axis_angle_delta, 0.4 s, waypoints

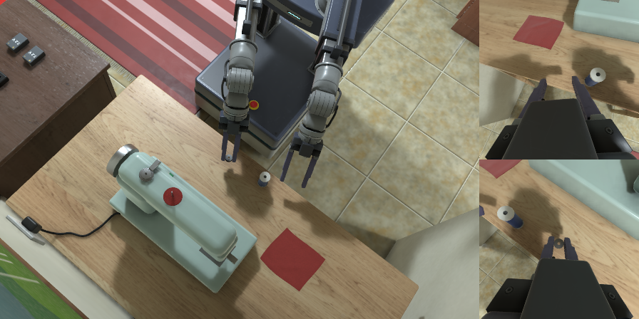R 653 229 47, 49 31 -81, 53 -85 0, 20. L 594 417 59, 61 25 -75, 38 -93 0, 52. Camera 1040 451 1199, -32 -16 -93, -62 78 8

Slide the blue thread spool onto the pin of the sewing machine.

right position: 0.0 0.0 0.0; gripper: 0.0
left position: -0.4 -5.4 -1.0; rotation: -0.23 0.58 -0.78 5.9
